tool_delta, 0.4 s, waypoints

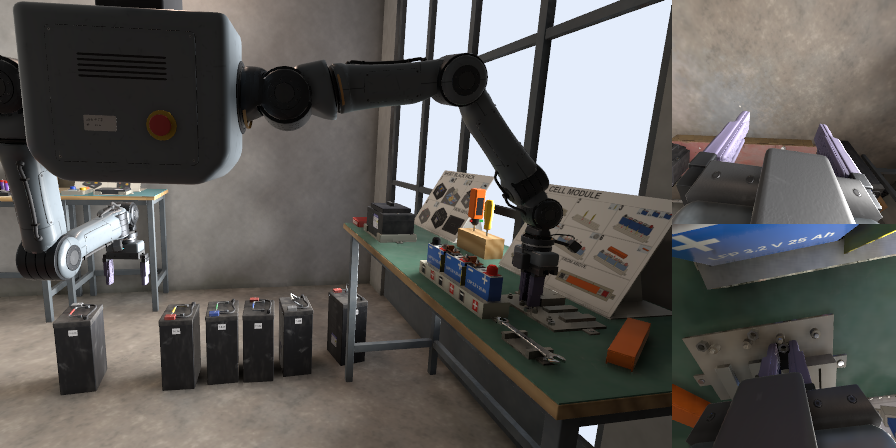R 470 336 902, 0 100 0, -22 0 98, 16. L -629 424 1188, 0 100 0, 100 0 6, 94. Base. Camera 1175, 1 19 98, 100 -3 0

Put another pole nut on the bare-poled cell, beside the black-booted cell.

R500500500500500500484 L500500500 B500500500
